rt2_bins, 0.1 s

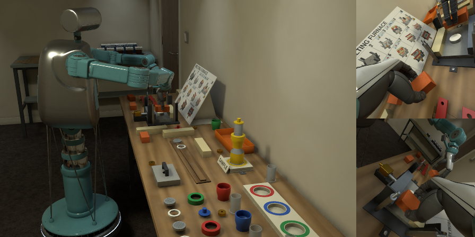R 495 -85 92, 5 -2 -100, 3 100 -2, 35, tips 16 21 124, 21 70 125, 5 71 125. L 558 193 95, 0 0 -100, -78 62 0, 35, tips 15 -21 124, 21 -71 125, 4 -71 125. Base. Camera 91 -2023 699, 24 92 -32, 97 -25 -1

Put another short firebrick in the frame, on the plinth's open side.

0 128 128 128 128 128 128 203 128 128 128 128 128 128 128 128 128 124 127 128 128 128 114 202 128 128 128 128 128 128 128 128 128 128 128 128
